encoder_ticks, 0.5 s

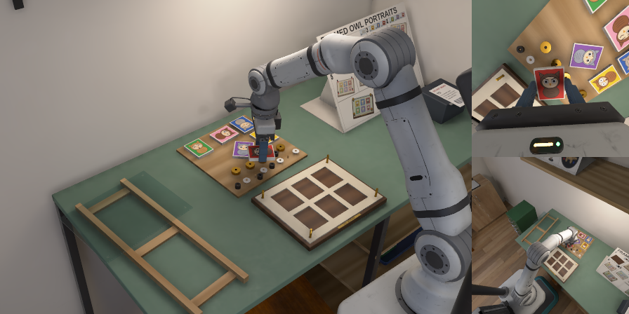R joints -4 31 96 1 51 -56, 623 44 83, 2 1 -100, 86 -51 1, 55. Torso joints 508. Base. Camera -319 810 1032, 63 -46 -63, -58 -81 0
1999,2405,3138,2055,2633,1414,55,508,0,0,2048

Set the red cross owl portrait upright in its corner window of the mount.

2117,2266,3371,2033,2532,1810,44,508,0,0,2048
